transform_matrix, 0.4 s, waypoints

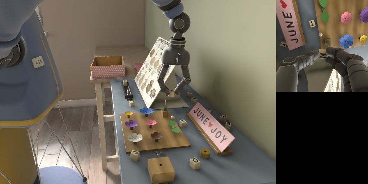R 727 -116 924, -4 3 -100, -100 3 4, 18, tips 0 -20 177, 15 20 178, -15 21 179. Camera 591 -907 1235, -1 93 -38, 100 1 0
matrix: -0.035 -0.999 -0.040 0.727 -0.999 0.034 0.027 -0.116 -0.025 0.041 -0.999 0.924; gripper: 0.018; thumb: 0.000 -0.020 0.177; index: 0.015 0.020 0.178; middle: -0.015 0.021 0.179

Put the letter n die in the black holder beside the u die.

matrix: 0.037 -0.999 -0.036 0.643 -0.999 -0.037 0.013 -0.050 -0.014 0.035 -0.999 0.983; gripper: 0.003; thumb: 0.000 -0.016 0.175; index: 0.015 0.018 0.177; middle: -0.015 0.016 0.177
